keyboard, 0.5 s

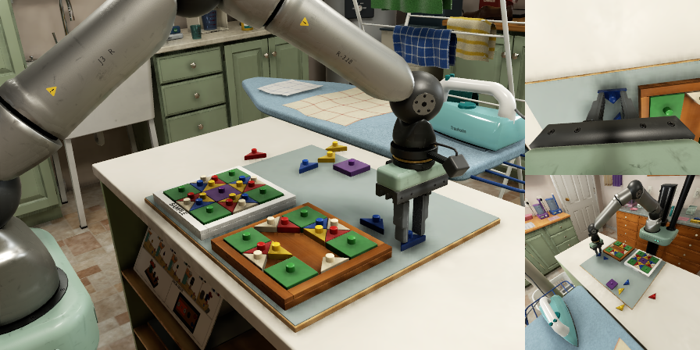R 212 434 739, 0 100 0, -86 1 -52, 28. Base. Camera 473, -3 40 92, 100 7 0

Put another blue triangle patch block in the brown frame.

> x23
